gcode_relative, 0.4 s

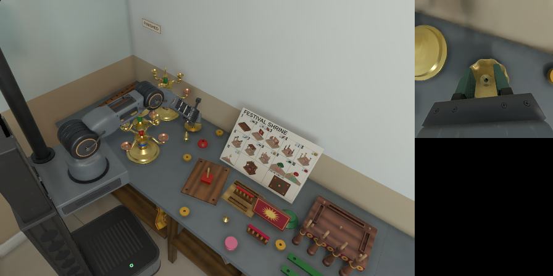R 710 126 827, 50 45 -74, 67 -74 0, 38. Base. Camera -87 -790 1879, 51 50 -70, 76 -64 9

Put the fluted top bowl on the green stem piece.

G91 G1 X-0.6 Y0.3 Z-16.5
